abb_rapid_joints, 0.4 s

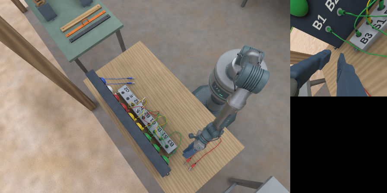R joints -22 43 115 -143 31 51, 672 177 139, 77 -2 -64, -60 -35 -71, 23. Torso joints 232. Base. Camera 836 157 1382, -15 -33 -93, -78 61 -9
MoveAbsJ [-22.0,42.5,114.9,-143.1,30.6,50.9], vmax, fine, tool0;
g_MoveTo 23.1;
Set_torso [232.1];
Set_base [0.0,0.0,0.0];

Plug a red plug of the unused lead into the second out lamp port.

MoveAbsJ [-25.4,45.5,114.9,-143.6,38.6,36.4], vmax, fine, tool0;
Set_base [0.1,0.0,0.0];
